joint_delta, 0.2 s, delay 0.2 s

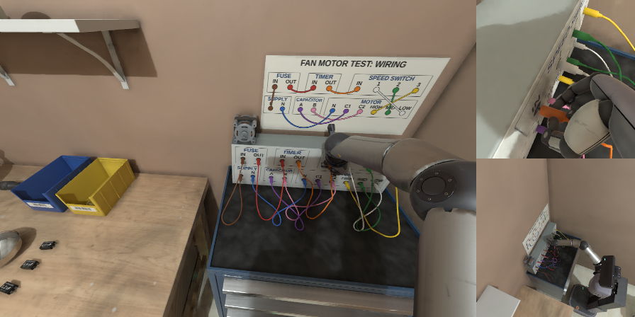R joints 129 18 13 69 123 44 -43, 671 -271 1093, 57 26 -78, -6 -93 -36, 1, tips 11 30 89, 15 48 91, 5 38 53, -9 36 46. Torso joints 844. Base. Head 6 38. Camera 132 6 1530, 79 8 -61, 10 -100 0

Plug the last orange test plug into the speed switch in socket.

R482385414496446503576499t506516491i504483489m500500500r500500500 B500500500 E500500
